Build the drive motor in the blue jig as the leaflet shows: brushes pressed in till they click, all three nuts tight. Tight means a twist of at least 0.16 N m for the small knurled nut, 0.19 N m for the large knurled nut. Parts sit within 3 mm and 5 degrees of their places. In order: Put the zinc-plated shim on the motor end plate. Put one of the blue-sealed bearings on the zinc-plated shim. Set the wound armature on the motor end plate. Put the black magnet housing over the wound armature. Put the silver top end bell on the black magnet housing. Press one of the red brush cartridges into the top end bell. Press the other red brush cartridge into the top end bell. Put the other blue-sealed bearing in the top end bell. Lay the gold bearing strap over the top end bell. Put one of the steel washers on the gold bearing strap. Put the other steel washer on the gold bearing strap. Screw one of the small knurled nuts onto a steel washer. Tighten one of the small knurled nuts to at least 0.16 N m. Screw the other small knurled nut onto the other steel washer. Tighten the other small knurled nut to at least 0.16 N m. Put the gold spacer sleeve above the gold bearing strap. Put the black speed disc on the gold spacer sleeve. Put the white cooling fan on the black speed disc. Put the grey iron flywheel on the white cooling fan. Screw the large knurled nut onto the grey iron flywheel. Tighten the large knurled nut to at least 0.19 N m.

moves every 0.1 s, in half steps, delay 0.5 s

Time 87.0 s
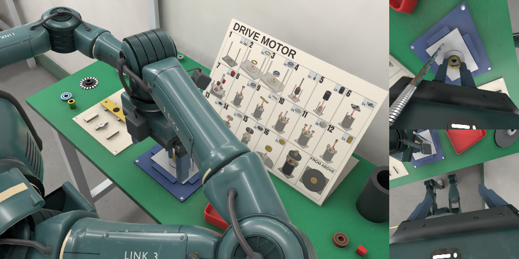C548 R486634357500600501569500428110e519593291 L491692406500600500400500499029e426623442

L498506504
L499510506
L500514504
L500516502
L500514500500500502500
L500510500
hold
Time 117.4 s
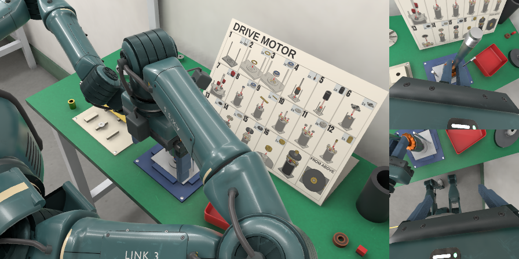C548 R486634357500600501569500428110e519593291 L493665406568571520527501404011e411609454

hold
hold
L498494500
hold
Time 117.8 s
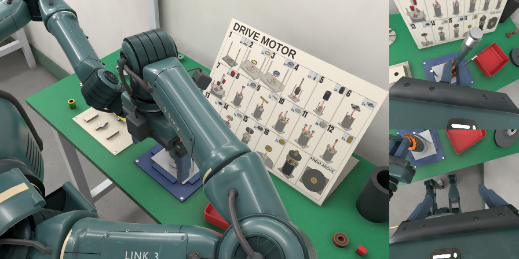C548 R486634357500600501569500428110e519593291 L493668406568571520527501404011e411610454

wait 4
L500500500500500500515
hold
hold
hold
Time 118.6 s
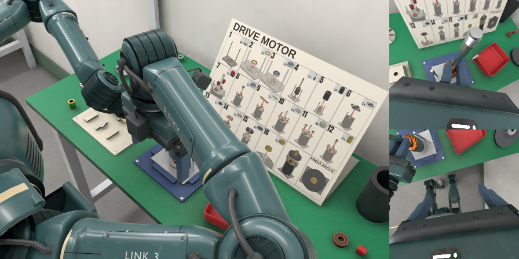C548 R486634357500600501569500428110e519593291 L493668406568571520527500404011e411610454

R506502501500506502500 L496500498
R520506502500518504500 L492490497
R541510504501534508490 L479482494
R559516506501548512500 L459480492
R569520509502560516500 L442486500
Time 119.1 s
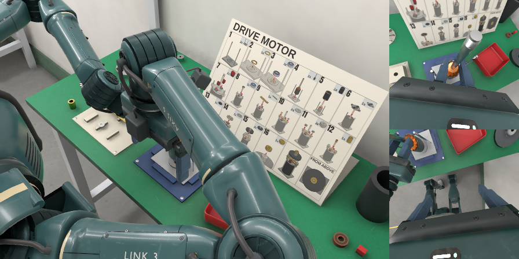C548 R486634357500600501570500428110e519593291 L493667406568571520527500404026e411610454

R573520511502564516500 L438498518
R573520511500564516500e498518478 L440510542e435500535
R576520512502562516500 L448518560e421502536
R576520512502562516500 L460520576e407508538
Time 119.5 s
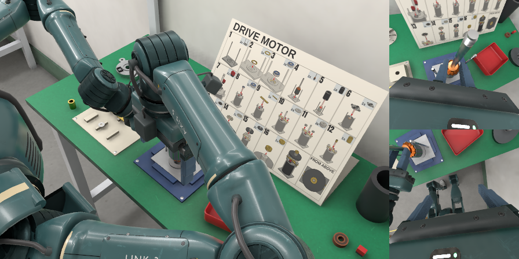C548 R492636358496600502556503417103e519597287 L490665405568571519527500404026e409609455

R576520512502564516500 L473524593e399514534
R576520512502564516500 L489526606e408514523
R578520512502564516500 L503526610e421510516
R578520512502564516500 L512522601500500498500e444508508
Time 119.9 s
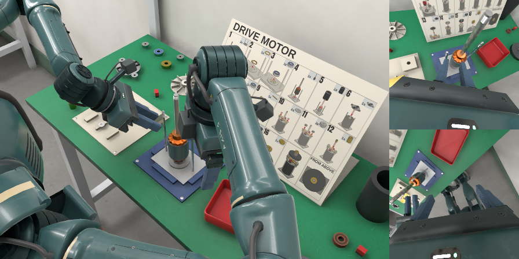C548 R507640360485599506513508401100e519602283 L477665411568571520527500404026e396609462

R578520512501562514500 L512516581
R578520512503562512500 L507510552
R579522510507564511500 L504506524
R579522510509562509500
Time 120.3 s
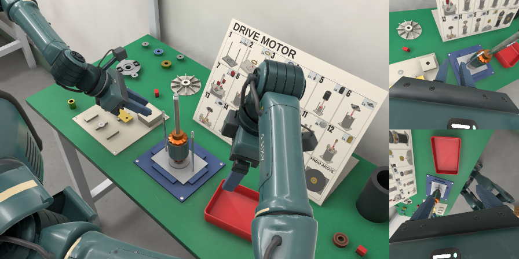C548 R523644363478596516467508406100e519605281 L472670431568571520527501404026e378611467

R581522508511562505500 L500500500
R581522508514562503500
R583522506516564498500
R583522506516564498500
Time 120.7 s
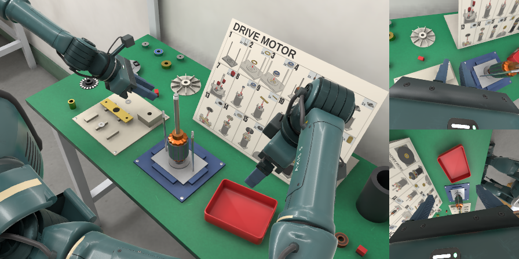C548 R539648365478593528428504431100e520607282 L474674446568570519527500404026e372612468

R583522506516564498500e497506492
R585522503516564498500e498502496
R585520501516564496500e500504500
R585522501516564496500e503502508
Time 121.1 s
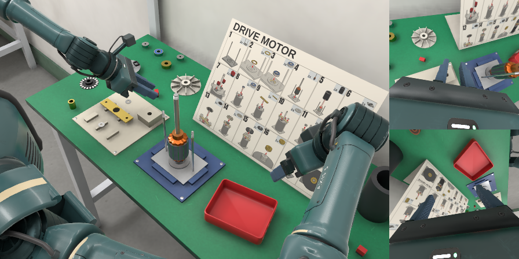C548 R557653367490589544405504471100e519610280 L474674446568570520527501404026e372612468

R585520503516564496500
R587518505516562494500
R587516509516562494500
R586514515513562493500
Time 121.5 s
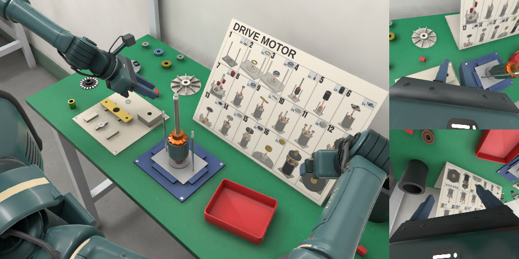C548 R574658367514584553402505517100e519612280 L474674446568570520527501404026e372613468

R587512523511560491500
R571512525509548491500
R540514518505528493500
R515514507
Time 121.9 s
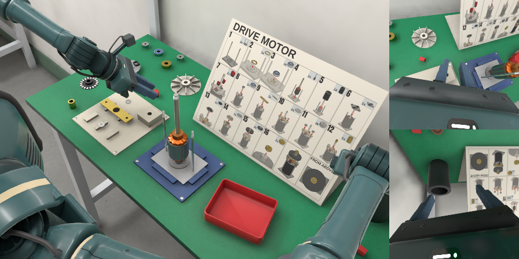C548 R592662368540577550420503559100e521612286 L474674446568570520527501404026e372613468

R502508502500502498500
hold
hold
hold
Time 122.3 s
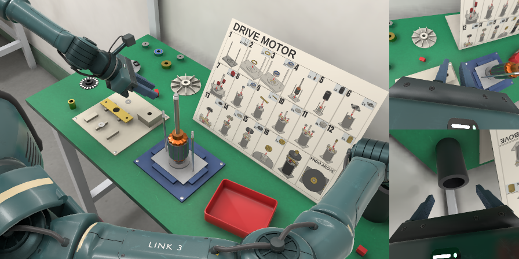C548 R608665372560571537448500585100e524612299 L474674446568570520527501404026e372613468

R500500500
hold
hold
hold
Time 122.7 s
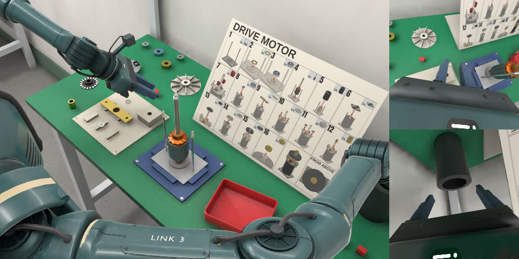C548 R609666372561570536449500586100e524612299 L474674446568570520527501404026e372613468

hold
L502500500
hold
hold
L500502500
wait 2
R498510502
R494522505
R494532505
R496534502
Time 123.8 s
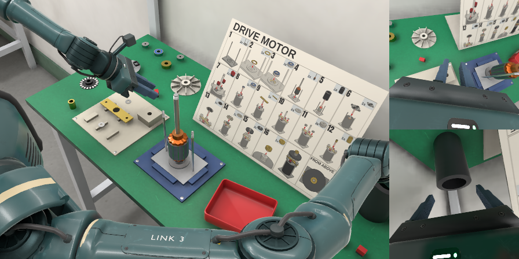C548 R609666372561570536449500586100e524612300 L474674446568570520527501404026e372613468

R498528500
R500518500
R500508500
hold
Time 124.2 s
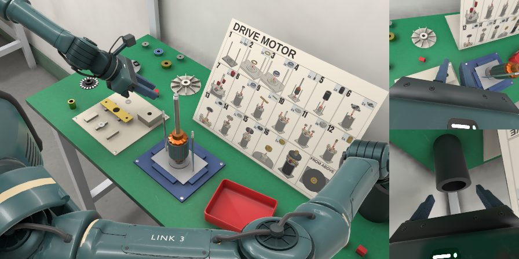C548 R608669373561571536449500586100e525614300 L474674446568570520527501404026e372613468

hold
R500500500500500500460
R500500500500500500460
R500500500500500500460
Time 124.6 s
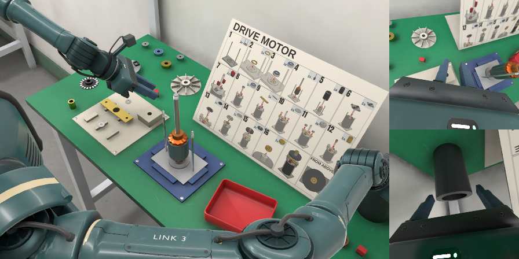C548 R608674373561570536449500586100e525615301 L474674446568570520527501404026e372613468

R500500500500500500460
R500500500500500500460
R500500500500500500490
R500500500500500500490
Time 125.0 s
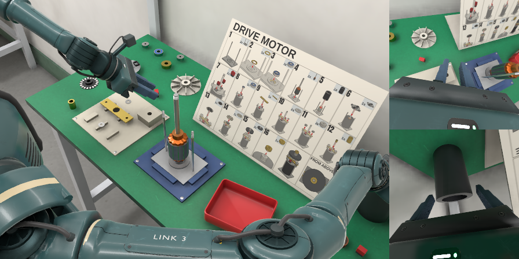C548 R608675373561570536449500586092e525615301 L474674446568570520527501404026e372613468

R500500500500500500490
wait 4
R500488500
R496472498
R481442492500494500500
R465408488502486498500e486460441
R442392488504478498500 L496496498500500500500
R429398493504474498500
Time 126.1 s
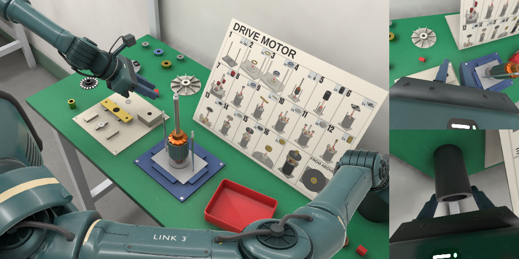C548 R608675373561570536449500586079e525615301 L474674446568570520527501404026e372613468

R418398500504472498500
R408400507504470498500
R399406516504470496500
R396418523504470496500
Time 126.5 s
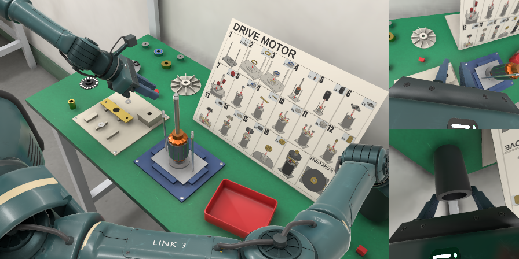C548 R603665371558572538444501583078e523609291 L475674446568571520527501404026e373612468

R394420527506468495500
R390422529506466497500
R388424529504466498500e488486483
R389426531504468498500
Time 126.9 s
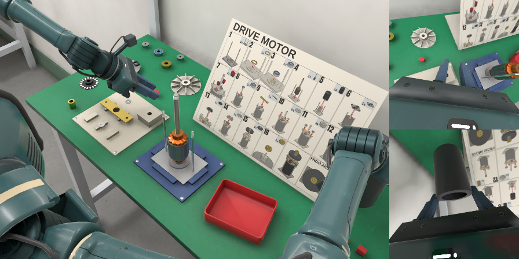C548 R586647370549572549429500570078e518607278 L475674446568571520527501404026e373612468

R389430531504468498500
R385434534504466498500
R385440536504464498500
R381442538506462497500
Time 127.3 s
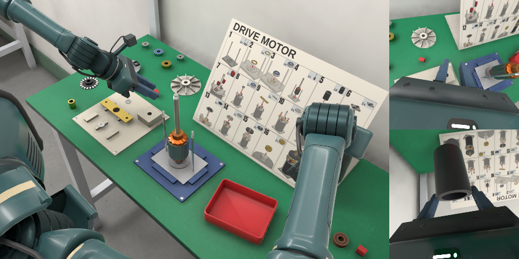C548 R564635375536572559415500552078e516606273 L475674446568571520527501404026e373612468

R381446538506464497500e502472520
R381448538504464498500e503466526
R384452542504464498500e506466536
R392458545504464500500e506466544
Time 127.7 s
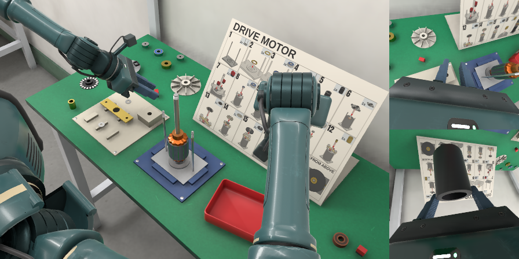C548 R541624381521572566405500531078e515603274 L475674446568571520527501404026e373612468

R403464550504466500500e507466552
R417474553504470500500e508472558
R437492551504474500500e507480554
R452512545504480500500e507490548
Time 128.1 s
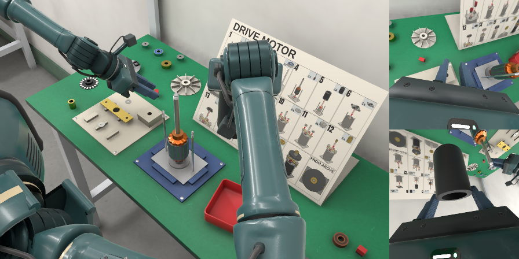C548 R517615389504572569400500505078e516597280 L475674446568571520527501404026e373613468

R472530537502488500500e508500535
R483544528502492502500e507508527
R495556515
R498562502502498500500
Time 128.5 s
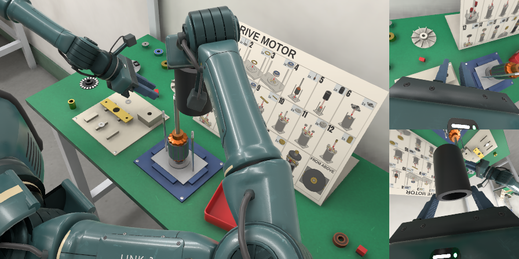C548 R497611400488571569402500482078e518591292 L474674446568571520527501404026e373612468

R502548496
R500526496
R500506498
hold
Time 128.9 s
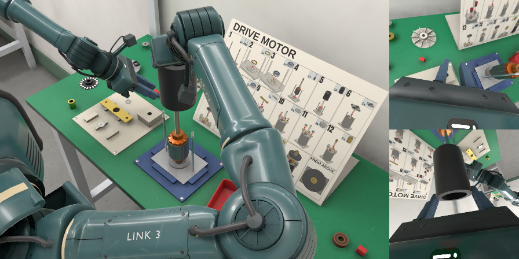C548 R492620408481571568404500473078e520592298 L474674446568571520527500404026e373612468

hold
hold
hold
R500490498504500502500
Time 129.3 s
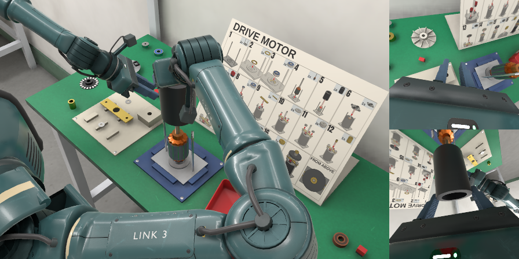C548 R492630408481571568404501472078e521595298 L475674446568571520527500404026e373612468

hold
hold
hold
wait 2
R498490498
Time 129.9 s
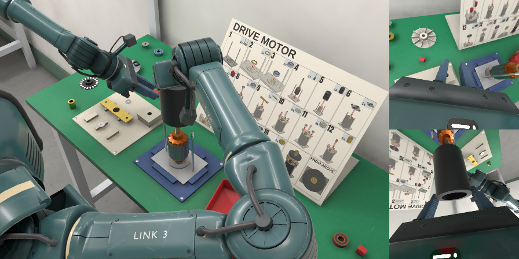C548 R492630408481571568404500473078e521596298 L474674446568571520527500404026e373612468

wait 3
R495496492500500498500
R493504489498500498500
R491520489496500498500
R495536494
R498550496e502512504
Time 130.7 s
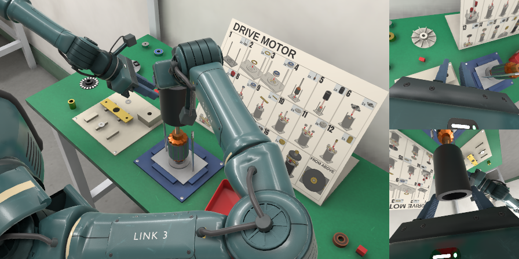C548 R492630408481571568404500472078e521596298 L475674446568571520527500404026e373612468

R500554496e502512502
R498542496e502512504
R500524496
hold
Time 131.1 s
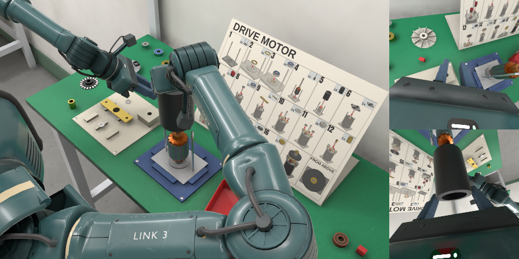C548 R491636407482573566404501473078e521596298 L474674446568571520527501404026e373612468

R498496496
R498490498
hold
hold
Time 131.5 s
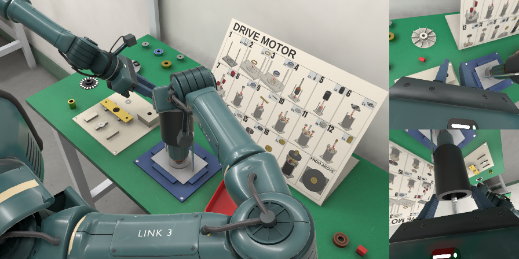C548 R491646407482573566404501473078e522599299 L475674446568571520527500404026e373612468

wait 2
R502504498502500502500
R504520498
R504544498
R502558498
R500564496
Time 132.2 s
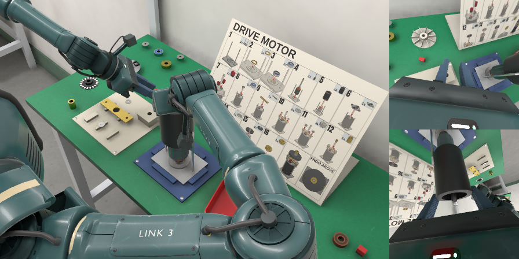C548 R491647407482573566404501473078e522599299 L475674446568571520527500404026e373612468

R500560496e503518510
R498544496e503512506
R498524498
R498506498
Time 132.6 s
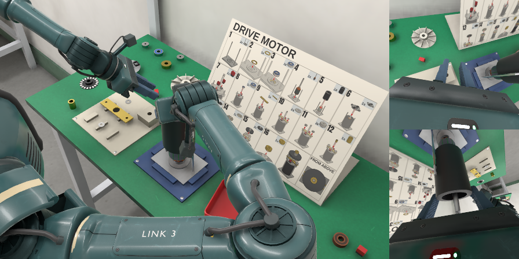C548 R492656407482572567404501473078e523603300 L475674446568571520527500404026e373612468

hold
hold
hold
hold
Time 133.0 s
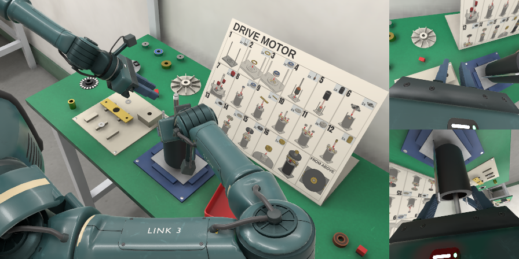C548 R492667407481573566404500473078e524607302 L475674446568571520527501404026e373613468

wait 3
R498494498504502500500
R496498498
R496500496502500502500
R498500498
R500500498
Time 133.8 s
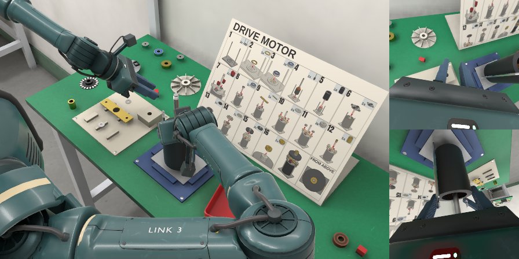C548 R492668407481573566404500473078e524607302 L475674446568571520527500404026e373613468

R500502498
hold
R500494498
hold
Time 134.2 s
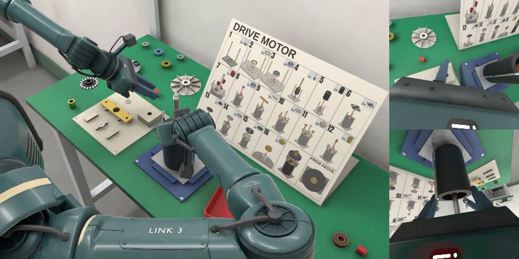C548 R491669407482572567404500473078e524608302 L474674446568571520527500404026e373613468

hold
hold
hold
hold
